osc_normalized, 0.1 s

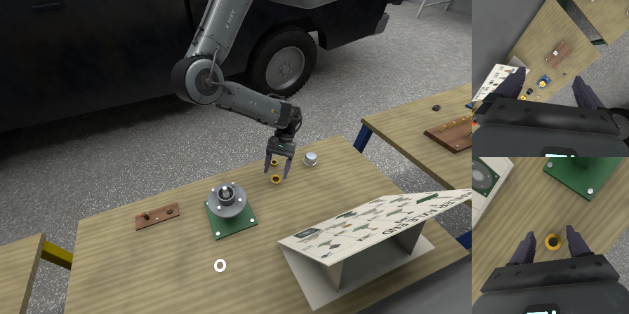R 208 -311 71, 27 -45 -85, -86 -51 0, 61. L 519 386 634, 18 -10 -98, -94 -31 -14, 94. Base. Camera 545 -673 696, -58 34 -74, 58 81 -8

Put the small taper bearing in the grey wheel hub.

[0.003, 0.004, -0.001, 0.001, 0.003, 0.005, -0.30, 0.000, 0.000, 0.000, 0.000, 0.000, 0.000, -1.00, 0.000, 0.000, 0.000]
